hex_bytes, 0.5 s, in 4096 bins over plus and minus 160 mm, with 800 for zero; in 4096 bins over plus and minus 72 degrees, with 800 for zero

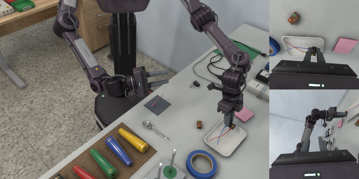R 121 626 702, 98 -12 15, 16 95 -28, 30. L 397 791 609, 15 97 -19, 75 2 66, 17. Camera 850, 0 70 71, 100 0 0

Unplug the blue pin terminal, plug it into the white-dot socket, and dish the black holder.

800800801800800800BB18257FE8A8800800800FEC
